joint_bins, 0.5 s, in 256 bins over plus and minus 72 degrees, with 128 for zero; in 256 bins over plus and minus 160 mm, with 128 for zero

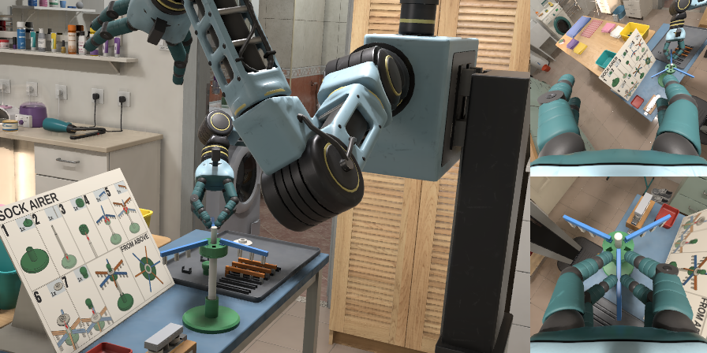R joints 48 22 -58 81 88 -83 15, 434 14 206, -32 56 -76, 86 50 1, 14, tips 19 -15 131, 19 15 131, -19 9 129, -19 -9 129. L joints -21 64 75 123 112 -92 54, 367 380 563, 68 -47 -56, -71 -62 -33, 112, tips 19 66 131, 19 -66 131, -19 -66 131, -19 66 131. Torso joints 862. Base. Camera -215 1207 614, 40 -89 -22, -91 -42 5

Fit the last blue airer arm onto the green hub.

128 127 128 127 128 129 127 31 128 128 128 128 128 128 128 128 128 128 128 128 128 128 128 128 128 128 128 255 128 128 128 128 128 128 128 128 128 128 128 128 128 128 128 128
